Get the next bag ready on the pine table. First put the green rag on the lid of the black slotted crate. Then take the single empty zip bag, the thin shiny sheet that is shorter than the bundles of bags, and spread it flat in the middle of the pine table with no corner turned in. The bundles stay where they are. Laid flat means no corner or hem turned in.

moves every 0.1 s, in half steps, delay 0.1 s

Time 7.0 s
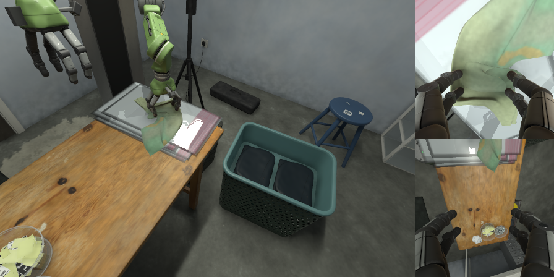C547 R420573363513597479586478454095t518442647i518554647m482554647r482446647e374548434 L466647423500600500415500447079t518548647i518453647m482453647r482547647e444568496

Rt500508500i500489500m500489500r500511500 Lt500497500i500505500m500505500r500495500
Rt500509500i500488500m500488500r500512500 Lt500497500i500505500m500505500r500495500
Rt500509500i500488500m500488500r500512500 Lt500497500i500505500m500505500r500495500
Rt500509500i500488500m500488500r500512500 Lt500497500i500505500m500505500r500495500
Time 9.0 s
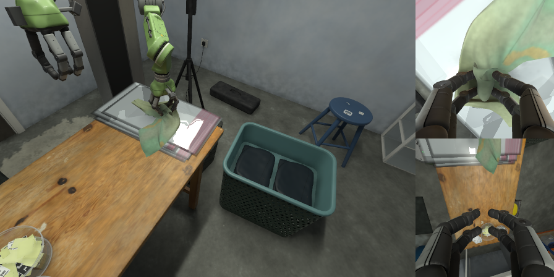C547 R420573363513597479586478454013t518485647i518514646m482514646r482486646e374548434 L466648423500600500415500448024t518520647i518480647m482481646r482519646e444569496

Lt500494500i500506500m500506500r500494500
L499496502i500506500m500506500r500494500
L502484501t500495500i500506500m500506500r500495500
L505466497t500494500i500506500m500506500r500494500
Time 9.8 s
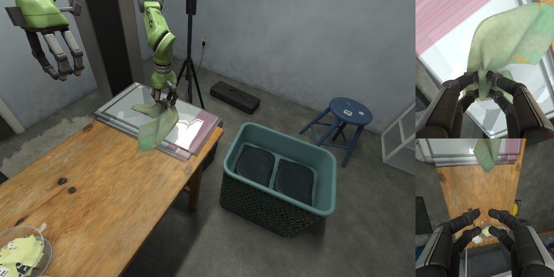C547 R420573363513597479586478454014t518485647i518514646m482514646r482485647e374548434 L468637422500600499415500448002t518508647i518490648m482491648r482509648e444567496

L516400490t500498499i500503499r500493499
L518398491t500490496i500514494m500515494r500486494
L518400491t500477488i500533481m500532480r500468481
L518402491t500467478i500545466m500545464r500455465
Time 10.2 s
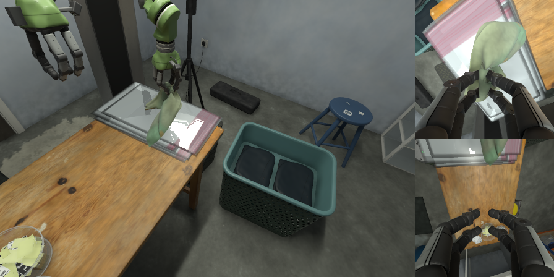C547 R420573363513597479586478454014t518485647i518514646m482514646r482485647e374548434 L471616420500600499415500447001t518508648i518491648m482492649r482509649e446562493

L515408492t500465476i500548462m500548460r500452461
L513418494
L508438494
L505458497
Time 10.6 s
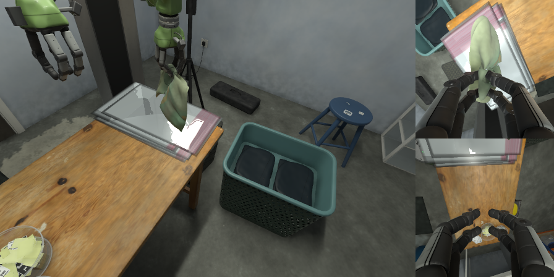C547 R420573363513597479586478454014t518485647i518514646m482514646r482485647e374548434 L475596418500600499415500447000t519507648i518491648m482492649r482508648e448553489

L503478499
Re501502498 Le501478498
hold
hold
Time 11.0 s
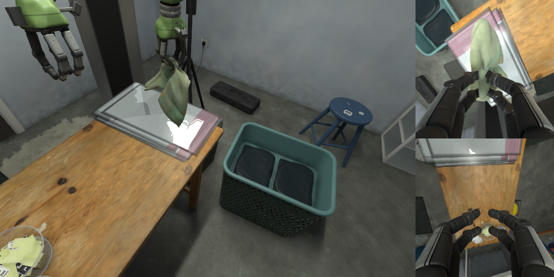C547 R420573363513597479586478454014t518485647i518514646m482514646r482485647e374548434 L476591417500600500415500447000t519507648i518491648m482492649r482508648e448547487

hold
hold
hold
hold
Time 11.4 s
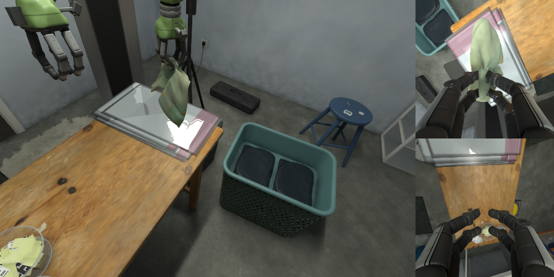C547 R420574363513597479586478454014t518485647i518514646m482514646r482485647e374549434 L476591417500600500415500447000t519507648i518491648m482492649r482508648e448547487

hold
hold
hold
hold
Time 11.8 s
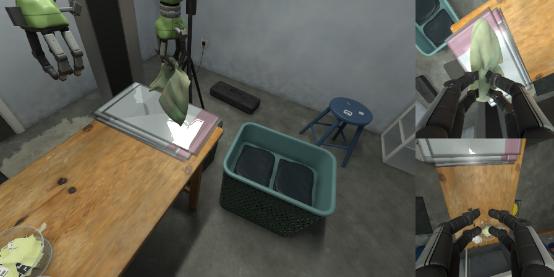C547 R420573363513597479586478454014t518485647i518514646m482514646r482485647e374549434 L476591417500600500415500447000t519507648i518491648m482492649r482508648e448547487

hold
hold
hold
hold
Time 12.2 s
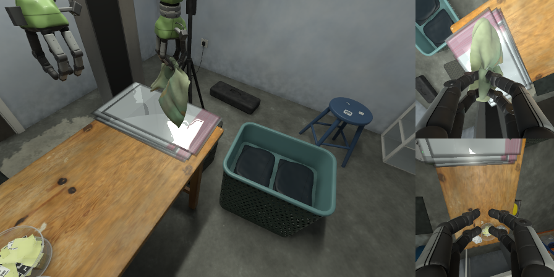C547 R420573363513597479586478454014t518485647i518514646m482514646r482485647e374549434 L476591417500600500415500447000t519507648i518491648m482492649r482508648e448547487

hold
hold
L516498509500504500500
L538498519500508500500
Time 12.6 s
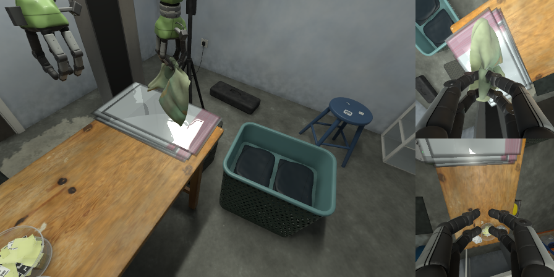C547 R420573363513597479586478454014t518485647i518514646m482514646r482485647e374549434 L476591417500600500415500447000t519507648i518491648m482492649r482508648e448547487

L564496529500514500500
L583496535500518500500
L593496543500522500500
L598498547501524498500
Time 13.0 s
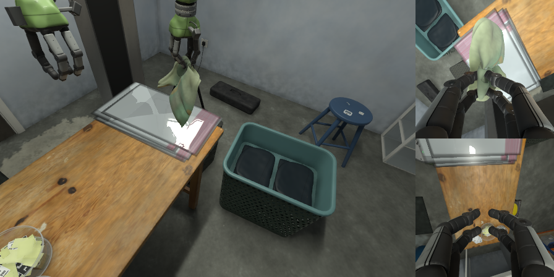C547 R420573363513597479586478454014t518485647i518514646m482514646r482485647e374549434 L488591423499600500410499456000t519507648i518491648m482493649r482508648e451547488

L597498552501524498500
L595498558501524498500
L590498565499524497500
L587498570499524497500
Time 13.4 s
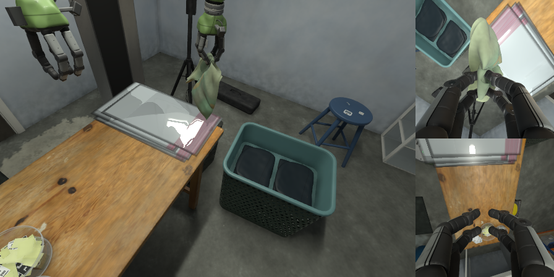C547 R420573363513597479586478454014t518485647i518514646m482514646r482485647e374549434 L509591433499600500404499472000t519507648i518491648m482493649r482508648e458548487

L581500575501524498500
L575500579501526498500
L569502585501528498500
L565502591501528498500
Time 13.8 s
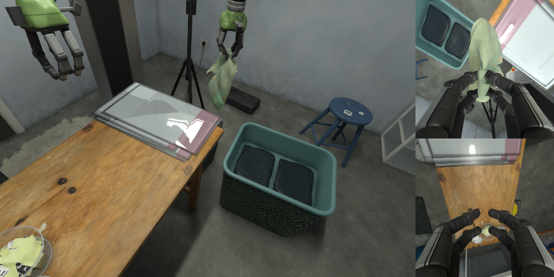C547 R420573363513597479586478454014t518485647i518514646m482514646r482485647e374549434 L527591448499600499401499490000t519507647i518491648m482493649r482508648e465549489

L560502595501528498500r500453462
L553502597501526498500
L546504593501524498500
L537504586503522499500
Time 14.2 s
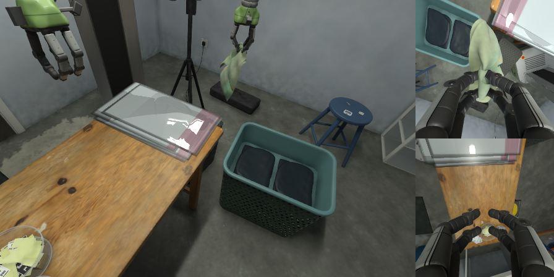C547 R420573363513597479586478454014t518485647i518514646m482514646r482485647e374549434 L541592468499600499400500510000t519507647i518491648m482493649r482508648e471551494

L527502566503518499500
L517500545501512498500
L507498523501506498500
hold
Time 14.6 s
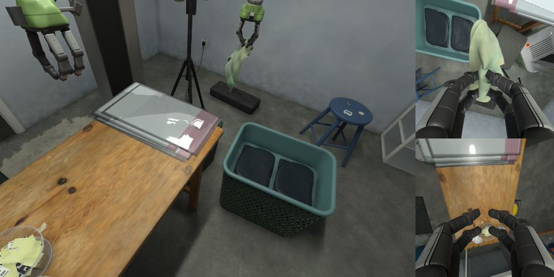C547 R420573363513597479586478454014t518485647i518514646m482514646r482485647e374549434 L548593482500600499403500522000t520506647i518491648m482493649r482508648e475552498

hold
hold
hold
hold
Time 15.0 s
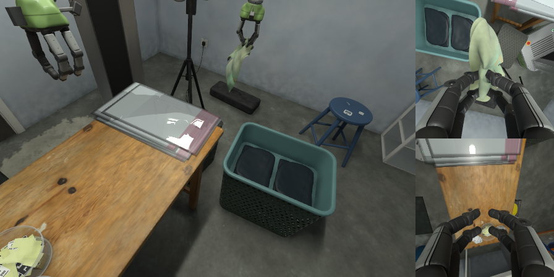C547 R420573363513597479586479454014t518485647i518514646m482514646r482485647e374549434 L548593483500600500403500523000t520506647i518491648m482493649r482508648e475552498

hold
hold
L497498501
hold
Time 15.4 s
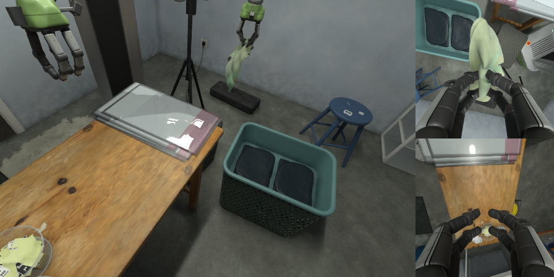C547 R420573363513597479586479454014t518485647i518514646m482514646r482485647e374549434 L548593483500600500403500523000t520506647i518491648m482493649r482508648e475552498

hold
hold
hold
hold
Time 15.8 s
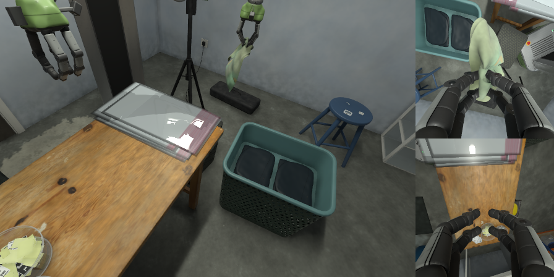C547 R420573363513597479586479454014t518485647i518514646m482514646r482485647e374549434 L548593483500600500403500523000t520506647i518491648m482493649r482508648e475552498

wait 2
R497500501 L497500501
R497508501e503506499 L497508501e503502499
R497520501e500514500 L497518501e501510498
R497526501e499518502 L497524501e501518498
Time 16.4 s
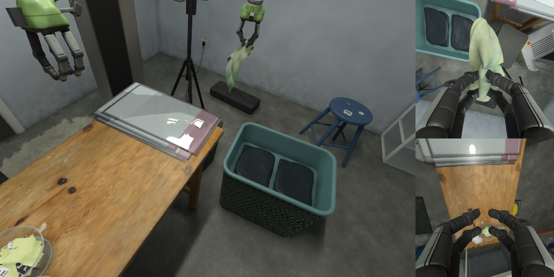C547 R420574363513597479586479454014t518485647i518514646m482514646r482485647e374549434 L548594483500600500403500523000t520506647i518491648m482493649r482508648e475552498

R497522503e502518501 L497520501e503518499
R497516503e503516499 L497516501e503518499
R497514501e503516499 L497514501e503516499
R497516501e503516499 L497516501e503516499
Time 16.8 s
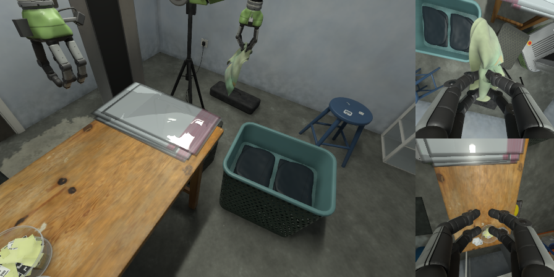C547 R420579363513597479586479454014t518485647i518514646m482514646r482485647e374553434 L548599483500600500403500523000t520506647i518491648m482493649r482508648e475556498

R497516501e503516499 L497516501e503516499
R497516501e503516499 L497516501e503518499
R497514501e503516499 L497514501e503518499
R497516501e503516499 L497514501e503518499
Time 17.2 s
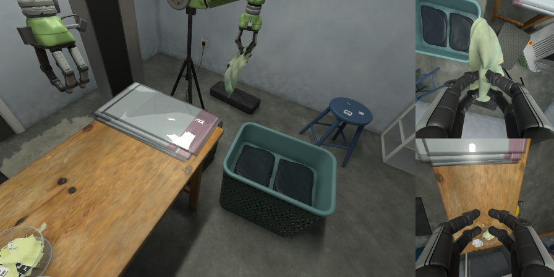C547 R420583363513597479586479454014t518485647i518514646m482514646r482485647e374557434 L548602483500600500403500523000t520506647i518491648m482493649r482508648e475560498

R497516501e503518499 L497516501e503516499
R497518503e503518499 L497516501e503516499
R497514501e503516499 L497514501e503516499
R497516501e503516499 L497514501e503518499
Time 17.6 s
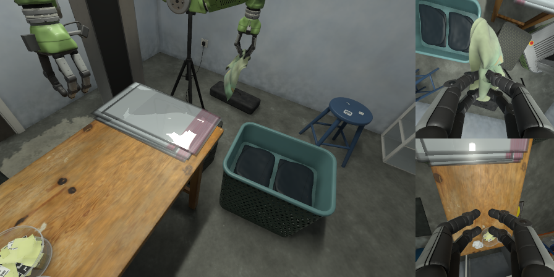C547 R420587363513597479586479454014t518485647i518514646m482514646r482485647e374561434 L548606483500600500403500523000t520506647i518491648m482493649r482508648e475564498

R497514501e503516499 L497514501e503518499
R497518501e503518499 L497516501e503518499
R497518501e503518499 L497518501e503518499
R497518501e503518499 L497516501e503518499
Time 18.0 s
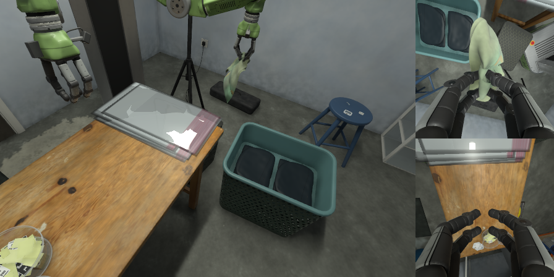C547 R420590363513597479586479454014t518485647i518514646m482514646r482485647e374564434 L548610483500600500403500523000t520506647i518491648m482493649r482508648e475567498

R497516501e503516499 L497516501e503518499
R497516501e503516499 L497514501e503516499
R497514503e503516499 L497514501e503516499
R497516501e503516499 L497516501e503516499
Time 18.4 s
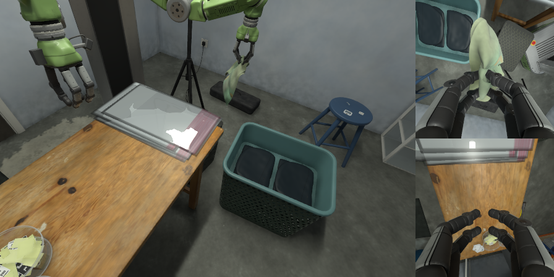C547 R420594363513597479586479454014t518485647i518514646m482514646r482485647e374568434 L548614483500600500403500523000t520506647i518491648m482493649r482508648e475571498

R497516501e503516499 L497516501e503518499
R497516501e503516499 L497514501e503516499
R497514501e503516499 L497514501e503516499
R497516501e503516499 L497518501e503518499
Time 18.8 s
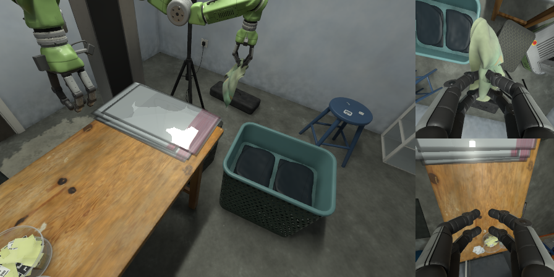C547 R420598363513597479586479454014t518485647i518514646m482514646r482485647e374572434 L548617483500600500403500523000t520506647i518491648m482493649r482508648e475575498

R497516501e503516499 L497516501e503518499
R497516501e503516499 L497514501e503516499
R497514501e503516499 L497512501e503514499
R496514501e503516499 L497514501e503514499
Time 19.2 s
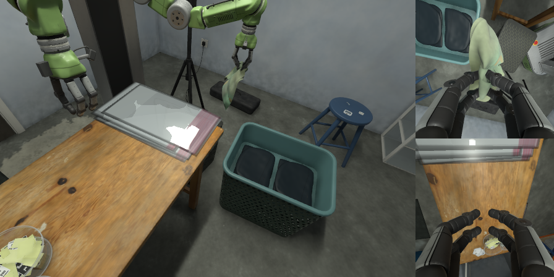C547 R420601363513597479586479454014t518485647i518514646m482514646r482485647e374575434 L548621483500600500403500523000t520506647i518491648m482493649r482508648e475579498

R497514501e503514499 L497512501e503514499
R497514501e503514499 L497514501e503516499
R497514503e503514499 L497514501e503516499
R497514503e503514499 L497512501e503514499
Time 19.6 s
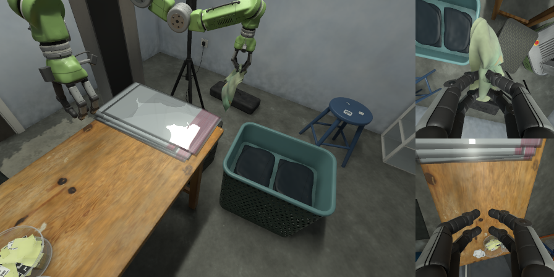C547 R420605363513597479586479454014t518485647i518514646m482514646r482485647e374579434 L548624483500600500403500523000t520506647i518491648m482493649r482508648e475582498

R497514501e503514499 L497512501e503514499
R497514501e503514499 L497514501e503514499
R497514501e503514499 L497514501e503514499
R497512501e503514499 L497512501e503514499
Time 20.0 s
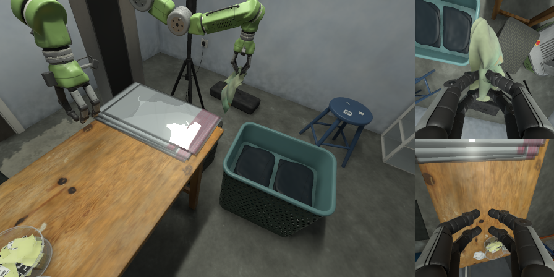C547 R420608363513597479586479454014t518485647i518514646m482514646r482485647e374582434 L548628483500600500403500523000t520506647i518491648m482493649r482508648e475585498

R497512501e503514499 L497512501e503514499
R497512501e503512499 L497512501e503514499
R497514501e503512499 L498512499e503514499
R497514501e503514499 L498512499e503514499
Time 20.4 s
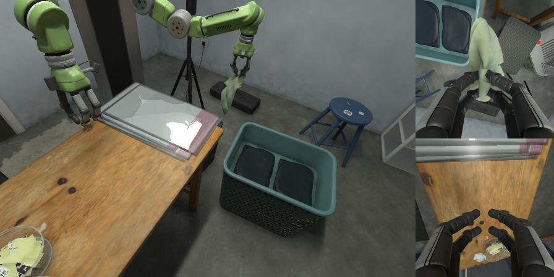C547 R420611363513597479586479454014t518485647i518514646m482514646r482485647e374585434 L548631483500600500403500523000t520506647i518491648m482493649r482508648e475588498

R497514501e503514499 L497512501e503514499
R497512501e503512499 L497512501e503514499
R497512501e503512499 L499512502e503514499
R497512501e503512499 L499512502e503514499
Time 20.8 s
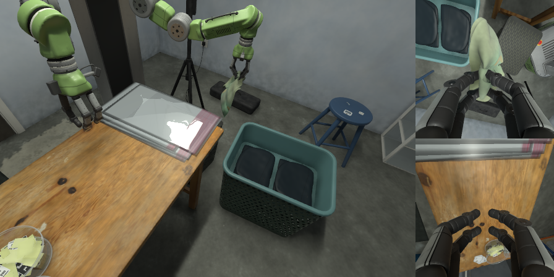C547 R420614363513597479586479454014t518485647i518514646m482514646r482485647e374588434 L548634483500600500403500523000t520506647i518491648m482493649r482508648e475591498

R497512501e503512499 L497512501e503512499
R497512501e503512499 L497510501e503512499
R497512501e503512499 L497510501e503512499
R497510501e503512499 L497510501e503512499
